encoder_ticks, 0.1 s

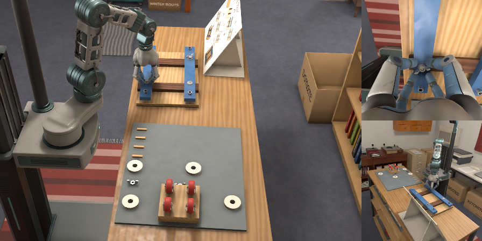R joints -62 15 6 124 -1 50 88, 343 370 74, -1 0 -100, 76 -65 -1, 35, tips 0 -27 158, 27 0 157, 0 27 157, -27 0 157. Torso joints 588. Base. Camera 514 -1280 1308, -1 75 -67, 100 3 2
1339,2223,2113,3462,2041,2620,3048,35,0,-27,158,27,0,157,0,27,157,-27,0,157,588,0,0,2048

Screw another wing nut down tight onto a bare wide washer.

1345,2223,2084,3445,2041,2665,3043,55,0,-37,158,37,0,157,0,37,157,-37,0,157,588,0,0,2048
